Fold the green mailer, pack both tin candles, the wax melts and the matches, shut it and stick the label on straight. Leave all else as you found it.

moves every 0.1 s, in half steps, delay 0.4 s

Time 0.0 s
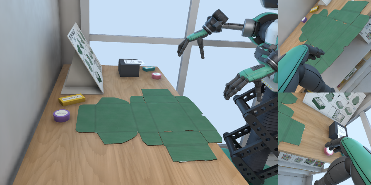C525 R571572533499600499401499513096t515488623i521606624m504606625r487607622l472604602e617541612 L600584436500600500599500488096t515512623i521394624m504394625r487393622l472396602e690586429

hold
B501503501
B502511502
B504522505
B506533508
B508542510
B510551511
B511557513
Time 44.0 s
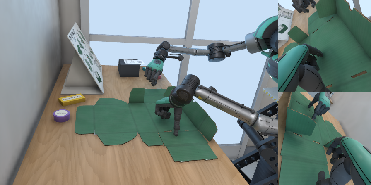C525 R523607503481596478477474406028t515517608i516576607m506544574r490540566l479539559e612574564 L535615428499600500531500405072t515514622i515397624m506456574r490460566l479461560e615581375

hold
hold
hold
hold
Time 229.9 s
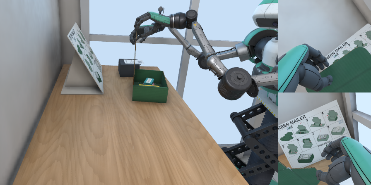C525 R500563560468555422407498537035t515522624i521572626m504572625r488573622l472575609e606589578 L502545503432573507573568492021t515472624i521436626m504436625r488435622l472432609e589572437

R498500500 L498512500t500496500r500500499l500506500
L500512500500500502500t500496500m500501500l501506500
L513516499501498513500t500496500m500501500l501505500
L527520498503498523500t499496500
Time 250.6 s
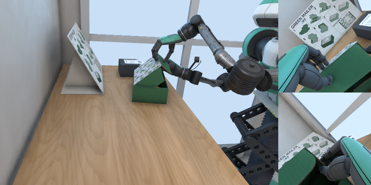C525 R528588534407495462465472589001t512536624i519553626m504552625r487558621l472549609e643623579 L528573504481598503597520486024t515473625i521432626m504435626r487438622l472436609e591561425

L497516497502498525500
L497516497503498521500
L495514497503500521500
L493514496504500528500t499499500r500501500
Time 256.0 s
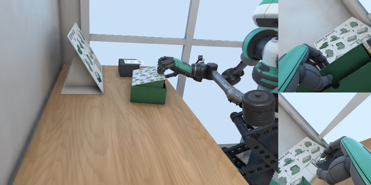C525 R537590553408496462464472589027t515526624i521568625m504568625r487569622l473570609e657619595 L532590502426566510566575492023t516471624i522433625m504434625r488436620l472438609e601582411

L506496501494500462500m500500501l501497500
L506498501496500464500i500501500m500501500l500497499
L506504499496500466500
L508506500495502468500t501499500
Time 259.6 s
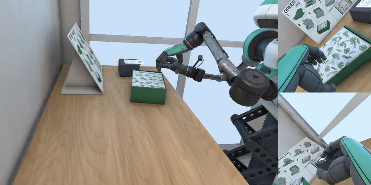C525 R537590553407496462465472589027t515526624i521568625m504568625r487569622l473570609e659617593 L537583494492600502599509487064t515493624i521413626m504414626r487413621l472411609e591566415

R507498530 B503515500
R508500528 B503515500
R508498528 B502514500
R507500524 B502512500
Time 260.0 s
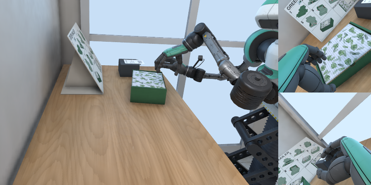C525 R537590553407496462465471589027t515526624i521568625m504568625r487569622l473570609e661614591 L535583487492600501599509487064t515493624i521413626m504414626r487413621l472411609e589566408

R506498520e507486516 B502510500
R505500515 B502508500
R501500513 B501506500
hold
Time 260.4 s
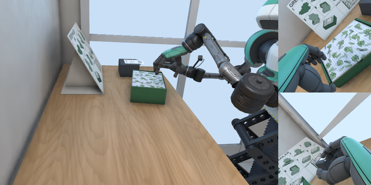C525 R537590553408496462465471589027t515526624i521568625m504568625r487569622l473570609e662611588 L534583481492600502599508487064t515493624i521413626m504414626r487413621l472411609e588566402

hold
R501500502
hold
hold
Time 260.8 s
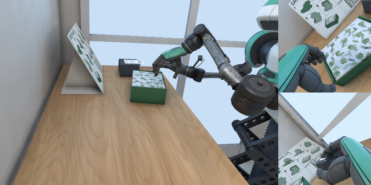C525 R537590552408496462465471589027t515526624i521568625m504568625r487569622l473570609e663609587 L533583478492600501599508487064t515493624i521413626m504414626r487413621l472411609e587566399

hold
hold
Rt500494502i500507502m500494497r500497499
Rt499482502i498520502m500482483r501484490l502492497
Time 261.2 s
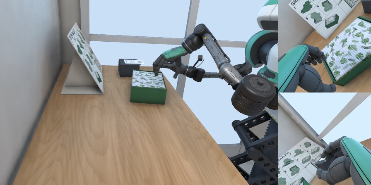C525 R537590553408496462465472589027t515526624i521568625m504568625r487569622l473570609e663609587 L533583479492600501599509487064t515493624i521413626m504414626r487413621l472411609e587566398

Rt500471500i496528500m501478466r502474473l505476485
Rt500472498i495526497m502482459r502475455l507470467
Rt500478497i496519496m501495471r502489459l504479456
Rt500488498m501498486r501497476l501493467
Rm500499494l500500484
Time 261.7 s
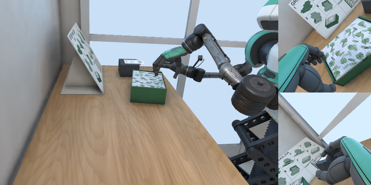C525 R537590553408496462465471589034t515519626i520576627m504560620r488563619l473568609e663609587 L533583479492600501599508487064t515493624i521413626m504414626r487413621l472411609e586566398

Ri500501500m500499495r500500498
Rr500501496l500500498
Rr500500498
R497500503506500499500t500509502i500495502r500500498
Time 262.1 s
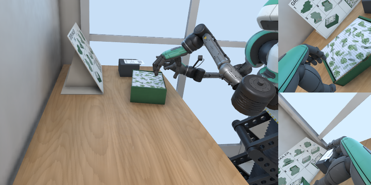C525 R537590553408496462465471589071t515489623i515605624m506544579r490540571l479538565e663609587 L533583479492600501599508487064t515493624i521413626m504414626r487413621l472411609e586566398

R491502514519500498500t500515502i500490502e504498501
R487502522531498497500t500515501i500489501e506498501
R486504525536498496500t500511500i500488500e508500502
R486504525538498496500t500509500i500489500e503500503
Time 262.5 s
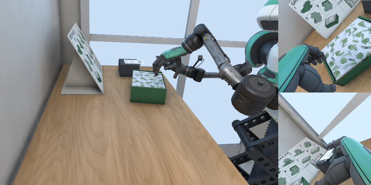C525 R537590553408496462465471589072t515488623i515606624m506543574r490540567l479539560e663609587 L533583479492600501599508487064t515493624i521413626m504414626r487413621l472411609e586566398

R484504523538498496500t500511500i500488500e502500500
R484504523538498496500t500512500i500488500e499494504
R484502523536500496500t500509500i500489500
R484502523536500496500t500509500i500488500
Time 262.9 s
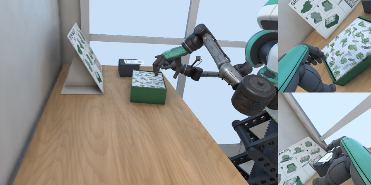C525 R535591555408503461464459584051t515503625i515594626m506543574r490540567l478539560e664608588 L533583479492600501599509487064t515493624i521413626m504414626r487413621l472411609e586566398

R484504523536500496500t500508500i500495500
R484504523536498496500t500503500i500494500
R484504523538498496500t500504500
R484502523538498496500t500504499i500494499r500500499e489470522
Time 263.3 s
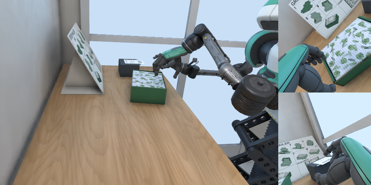C525 R531592561408517464461437568029t515516625i515578625m506543574r490540567l478539560e664607589 L533582479492600501599509487064t515493624i521413626m504414626r487413621l472411609e586566398

R484504523536500496500t500502500i500498500e489468522
R484504523536500496500
R484506523536498496500t500499500
R484504523536498496500
